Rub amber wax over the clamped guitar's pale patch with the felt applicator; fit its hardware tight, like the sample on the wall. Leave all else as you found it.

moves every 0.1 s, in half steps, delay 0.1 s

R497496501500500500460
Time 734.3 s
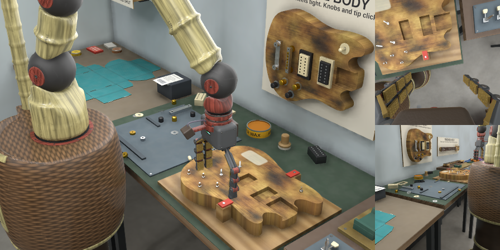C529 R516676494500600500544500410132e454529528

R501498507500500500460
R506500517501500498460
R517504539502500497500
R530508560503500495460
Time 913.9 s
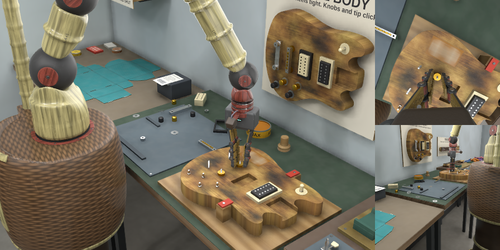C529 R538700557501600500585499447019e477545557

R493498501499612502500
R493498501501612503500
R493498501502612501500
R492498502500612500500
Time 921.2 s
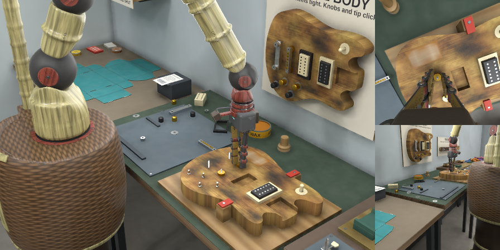C529 R538701557501600500518500402019e476546557

R490498501501612503500
R491498504501612503500
R491498504500610500500
R491498504500610500500
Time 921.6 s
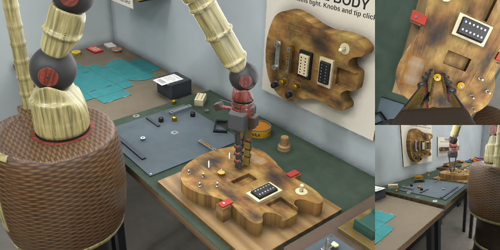C529 R538701557500600499440500420019e476546557

R491498504502612501500
R493498505502612501500
R493498505502612501500
R494498506502610501500
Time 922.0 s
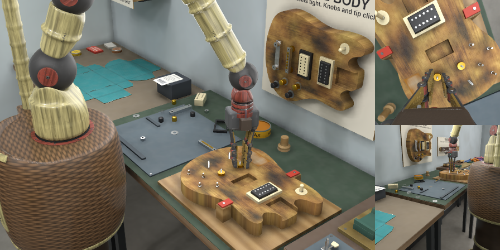C529 R537701557500600499400500491019e476546557

R494498506502610501500
R494498506501612498500
R495498504501612498500
R497498505502608501512
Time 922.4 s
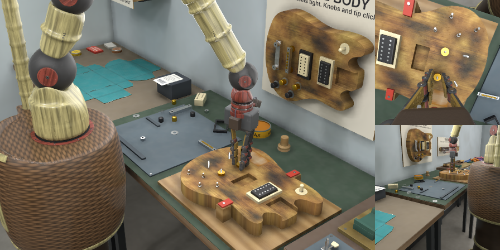C529 R537701557500600499426501568019e476546557

R497498505500588500500
R498498503500560500500
R498498503501510498500
R497498501501464498500
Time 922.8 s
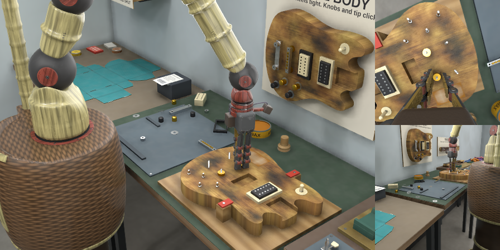C529 R537701558499600500472500596024e476546557

R496496500502424501500
R498496499502400501500
R500496500500390500500
R497496501500388500500
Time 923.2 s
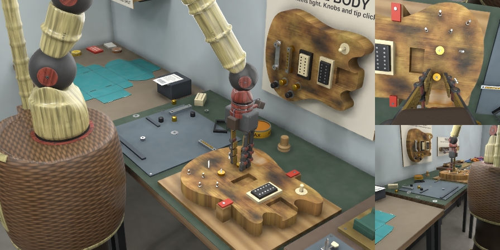C529 R537701557500600500423500564031e476546557

R497496501500388500500
R497496501500390500500
R497496501500390500500
R497496501500388500500
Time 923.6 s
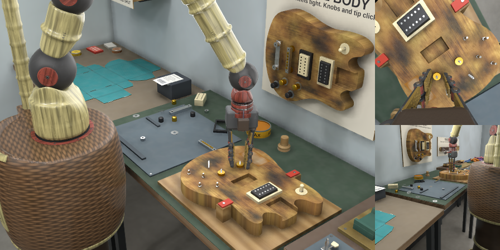C529 R537701557500600499401500487031e476546557

R497496501502388501500
R497496501502390501500
R498496499500390500500
R497498501501388498500
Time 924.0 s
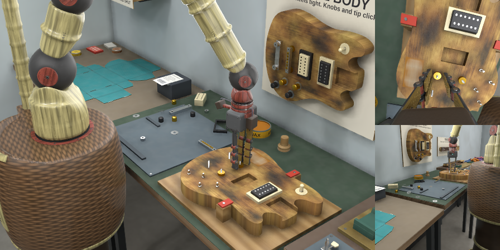C529 R537701557500600500443500418031e476546557

R497498501500388500500
R497496501500390500500
R497496501500390500500
R497496501500388500500
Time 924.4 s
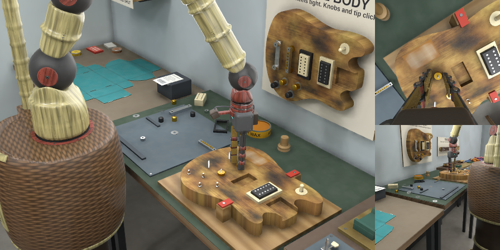C529 R537701557500600500523500403031e475546557

R497498501500388500500
R497496501500390500500
R497496501500390500500
R497496501500388500500
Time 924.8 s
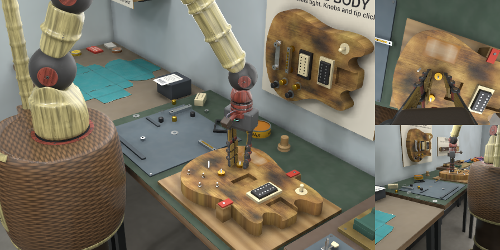C529 R537701557500600500587500451031e475546557

R497498501500388500500
R497498501500392500469
R497496501500412500500
R497496501500438500500
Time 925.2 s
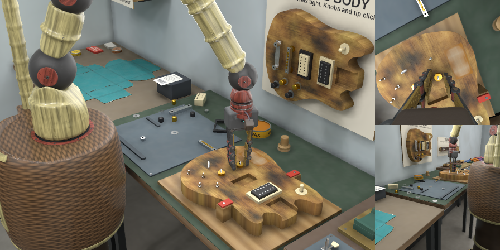C529 R537701557500600500596500529031e475546557

R497496501500466500500
hold
hold
hold
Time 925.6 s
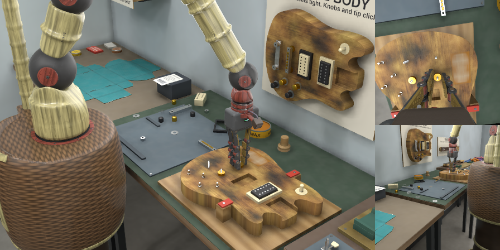C529 R537701558500600500587500549020e475546557

hold
hold
hold
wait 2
R496498500500522500500
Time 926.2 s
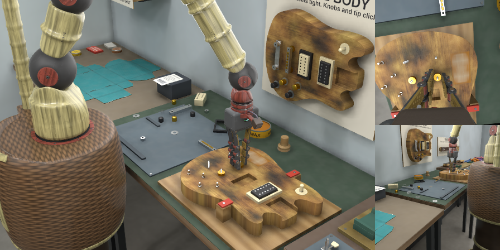C529 R537701558500600500587500549019e475546557

R496498500500548500500
R496498500500574500500
R496498500500594500500
R494498499500604500500
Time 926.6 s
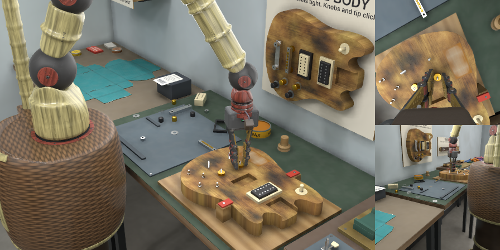C529 R537701558500600500599500511019e475546557

R494496499500606500500
R494496499500606500500
R494496499500606500500
R491496500500606500500
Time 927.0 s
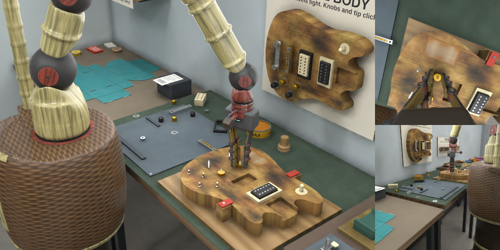C529 R538701558501600500584499446019e475546557

R491496500499606502500
R490496501499606502500
R490496501501606503500
R492496502502606501500
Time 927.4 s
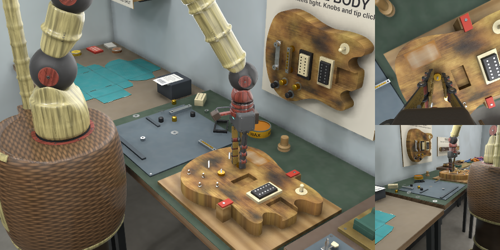C529 R538701557501600499522499402019e475546557

R491496504499608502500
R491496504501608503500
R491496504502606501500
R493496505502606501500
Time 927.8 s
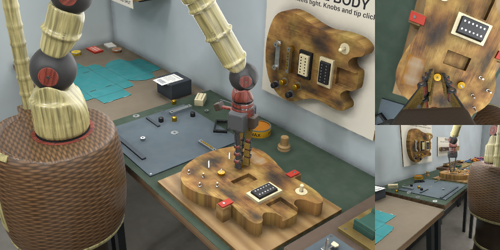C529 R538701557500600499438500421019e475546557

R493496505502606501500
R493496505502606501500
R494496506500606500500
R495496504500608500500
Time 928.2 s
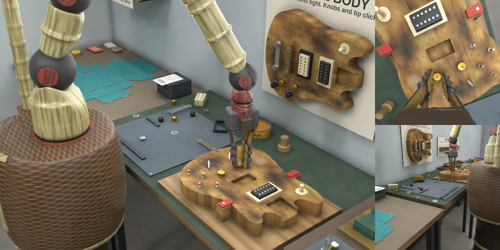C529 R537701557500600499403500477019e475547557

R495496504502604501500
R496496503502586501500
R495498502500564500500
R493498501500540500500
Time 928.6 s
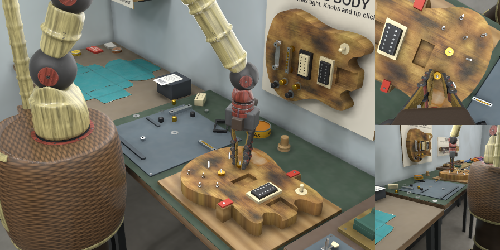C529 R538701558500600500411500546020e475547557

R493498501500520500500
hold
R494498503499504502500
hold
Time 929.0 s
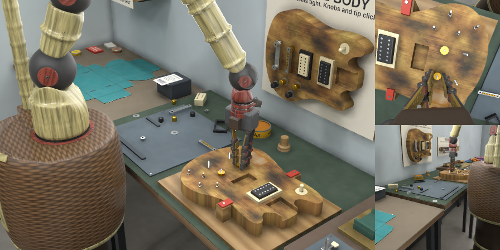C529 R537701557500600500421500561020e475547557

hold
R495496502502518501500
R495496502502536501500
R495496502500544500500
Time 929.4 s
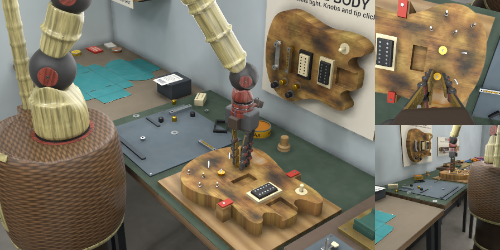C529 R537701557500600500425500566019e475547557

R497496501500494500500
hold
R497496501500488500500
hold
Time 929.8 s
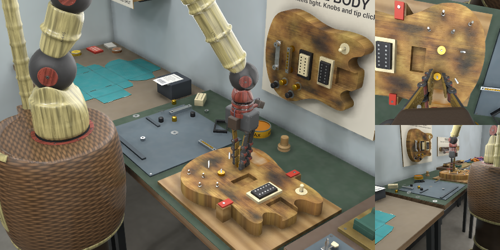C529 R537701557500600500428500569019e475547557

hold
R496496503500518500500
R496496503500536500500
R496496503500544500500
R496496503500542500500
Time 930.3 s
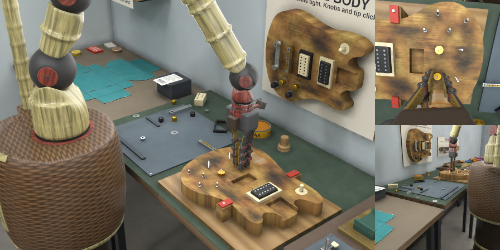C529 R537701557500600500434500575019e475547557

R496496503500528500500
hold
hold
R497496501500500500500
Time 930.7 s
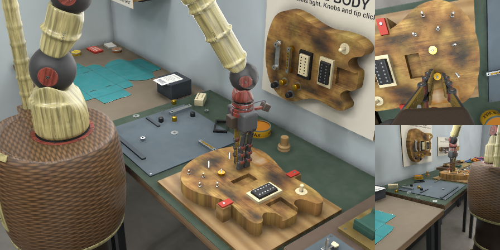C529 R538701557500600500453500588019e475547557

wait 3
R497496501500500500512
R496496503
R495496502500502500500
R494496503
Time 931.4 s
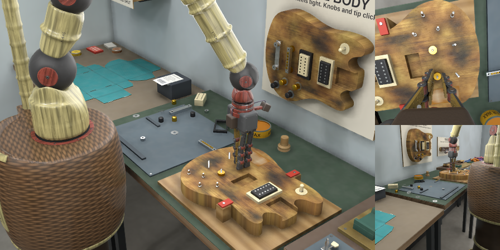C529 R538701557500600500453500588019e475547557

hold
hold
hold
hold
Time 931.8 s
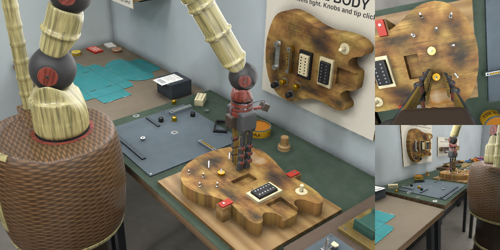C529 R537701558500600500454500589031e475547557

hold
hold
R497492501
R497486501
R497476501
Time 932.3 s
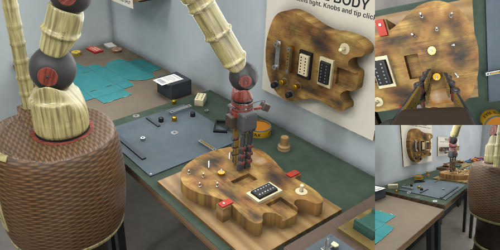C529 R537700558500600500454500589031e475547557

R498468503500498500503
R493462517500488500500
R483464534500474500500
R473474561502454501500
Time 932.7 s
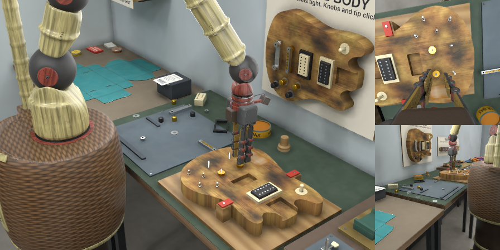C529 R537695559500600500450500587031e472543557

R464484585503436499500
R458494605503422499500
R453502613503414502500
R451508617504410500500
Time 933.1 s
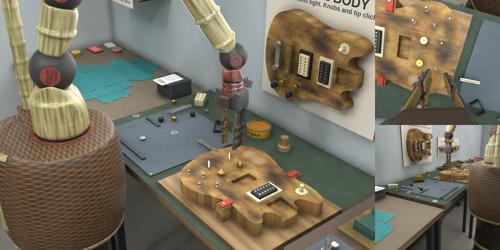C529 R530691576500600501418500557034e466539566

R451512617504410500500
R452512615504410500500
R453514616507410499500
R452514618507410499500
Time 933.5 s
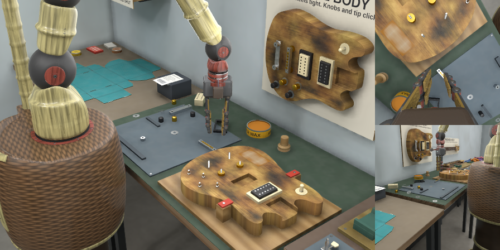C529 R522694599499600501400499501034e463540578

R452514615505408498500
R452516615505408498500
R452516615507410499500
R453514616508410498500
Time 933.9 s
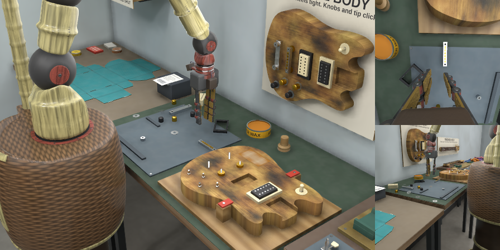C529 R512697624499600503422501438034e460543592

R454514614508410498500
R454514614506410497500
R454516614506410497500
R455516613506412497500
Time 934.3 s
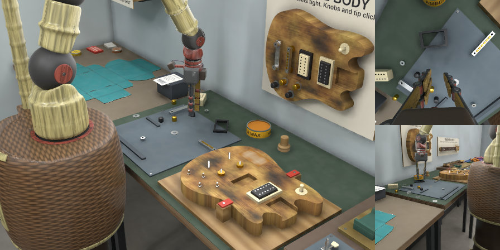C529 R501702653498600505486504401034e456549606

R457516606506418497500
R465516588506432497500
R474516563506448497500
R487512536505470498500
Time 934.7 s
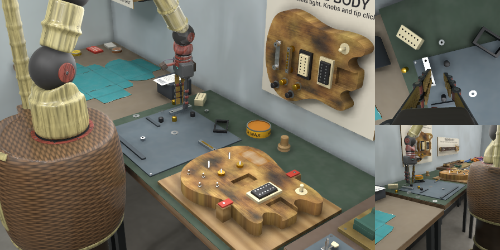C529 R492706676497600506545506411034e452556618

R494506515504486500500
R498502503
hold
hold
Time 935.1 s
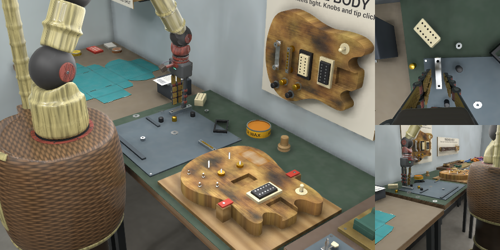C529 R490708681497600507558508419034e452558622

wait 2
R502496497
R503496495
R503496495
R500496496
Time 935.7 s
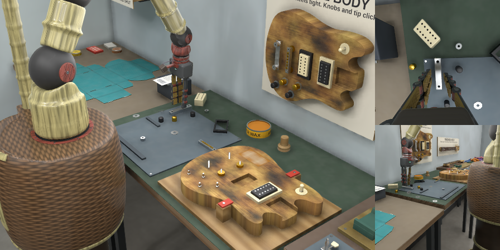C529 R490708681497600508558508419034e452558621

hold
hold
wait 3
R499498497498500499500
R499500497494500499500
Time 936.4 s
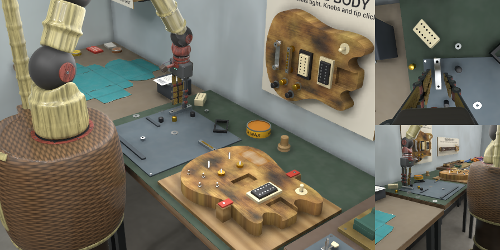C529 R490708681497600508557508419034e452558621

R497506498492500498500
R497512498492498498500
R497516498492498498500
R497514498
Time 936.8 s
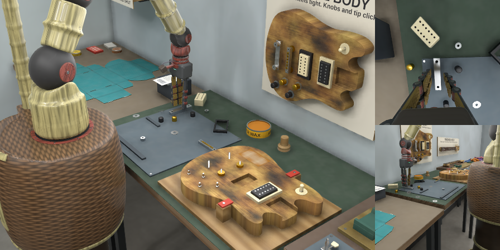C529 R490710681498600502558503419034e452560624

R497510496
R498506495
R499500497500500500500
R499498497
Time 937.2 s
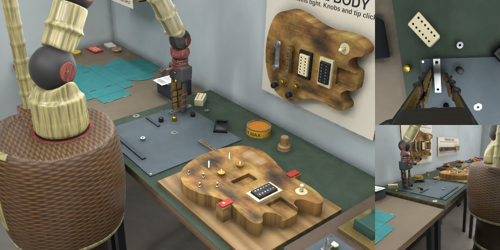C529 R490713681498600500558501419034e452563626

hold
R499496497500500500466
hold
hold
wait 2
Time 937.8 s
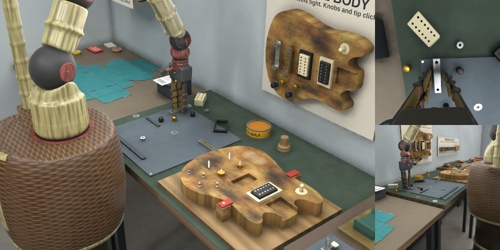C529 R490713681498600500558501419034e453563626

hold
hold
hold
hold
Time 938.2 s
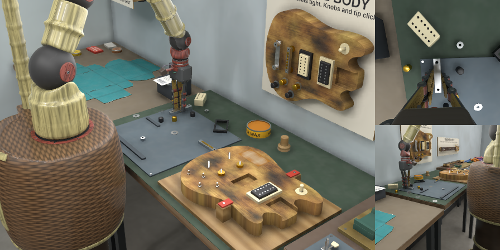C529 R490713681498600500558501419020e453563626

hold
hold
hold
R499492497
R499486497
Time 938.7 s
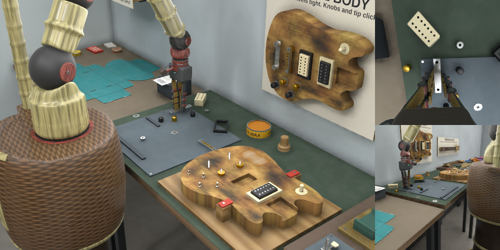C529 R490713681498600500558501419019e453563626

R499476497
R499468493
R505464480
R511464460
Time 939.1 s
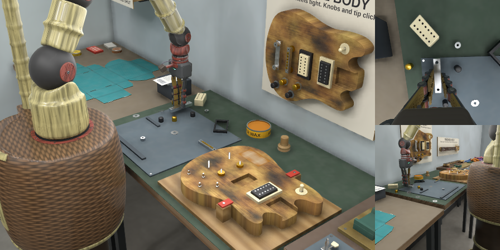C529 R490709680498600500558501419019e452560624

R518468430
R526472404
R531474387
R533478379
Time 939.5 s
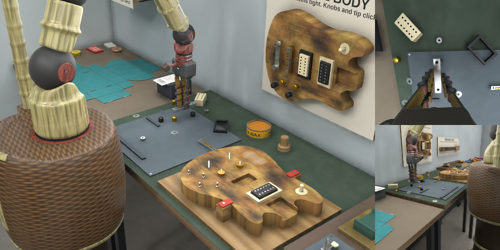C529 R495703664498600501558502419019e452553615

R533480376
R534480374
R534480374497502498500
R534480374
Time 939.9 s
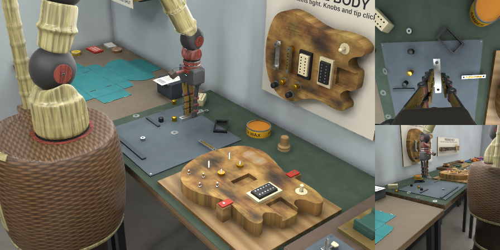C529 R502699637498600501558502419019e455545600

R535478375
R535480375498500499500
R535480375
R535480373
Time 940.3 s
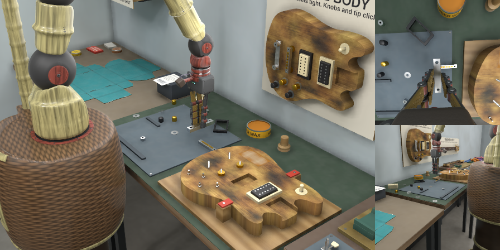C529 R509695611499600501558501418019e457540585

R535480373
R535482375
R534486377497500498500
R533490383
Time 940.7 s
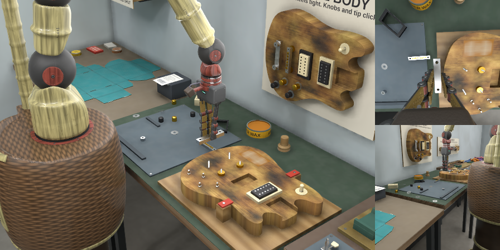C529 R517692584499600501558501418019e458537570

R527496403
R520504427
R511506456
R506504481
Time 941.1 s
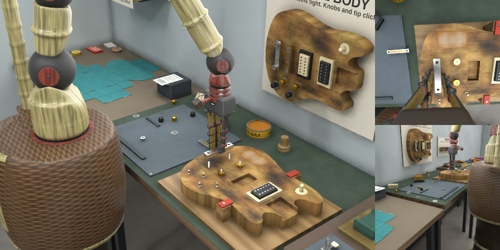C529 R522692564499600500557501418019e461538560

R503500495
hold
hold
hold
hold
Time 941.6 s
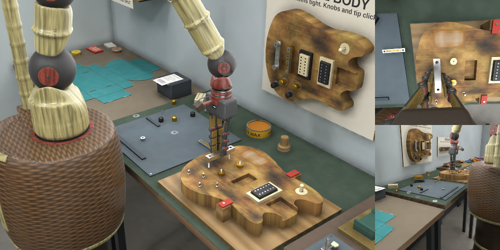C529 R522693563500600499558500418019e462538559

R497496501
R496498503
hold
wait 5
R497498501501500498500
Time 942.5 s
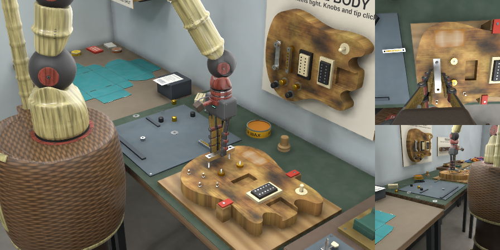C529 R522693563500600500558500418019e462538560

R496502500
R496504500
R497506501
R497506501
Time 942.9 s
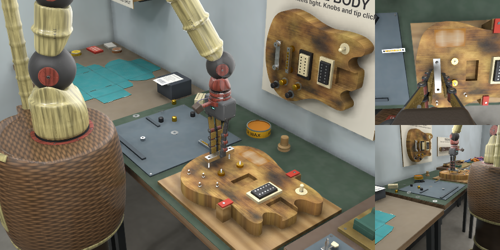C529 R522694563500600500558500418019e462539560

R497506501
R498506499
R498506499
R498506499
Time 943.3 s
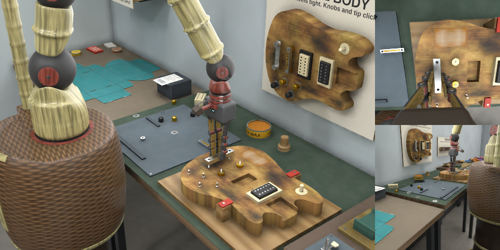C529 R522697563500600500558500418019e463540560

R497506501
R497506501
R497506501
R498506499
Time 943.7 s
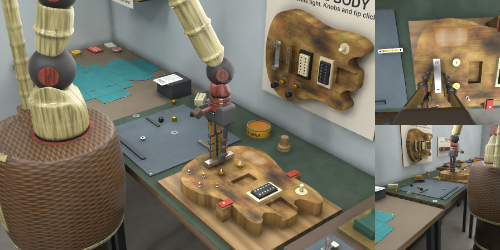C529 R522699563500600500558500418019e465541560

R498506499
R498504499
hold
hold
